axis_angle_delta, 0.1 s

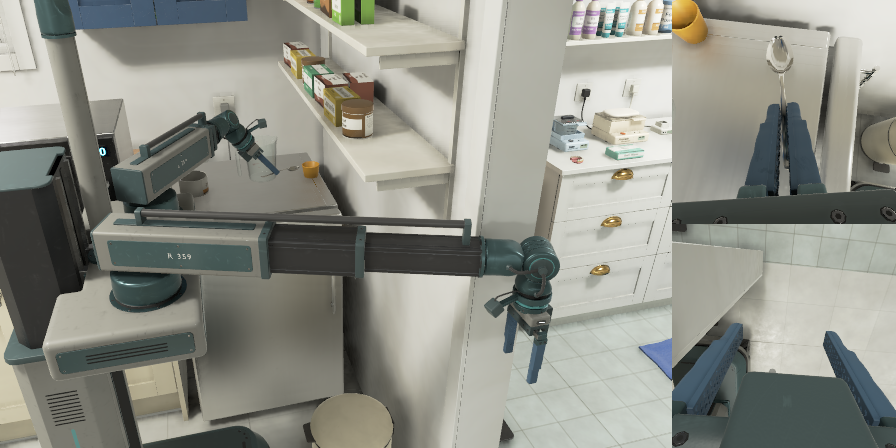R 748 -424 924, 0 0 -100, 0 -100 0, 80. L 414 562 977, 61 15 -78, 24 -97 0, 6. Camera 188 -1194 1706, 21 86 -47, 97 -25 -1

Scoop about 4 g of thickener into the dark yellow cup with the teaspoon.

right position: 0.0 0.0 0.0; rotation: 0.19 -0.98 -0.01 0.1
left position: 0.4 -2.4 0.0; rotation: 0.00 0.01 -1.00 10.5; gripper: 0.4
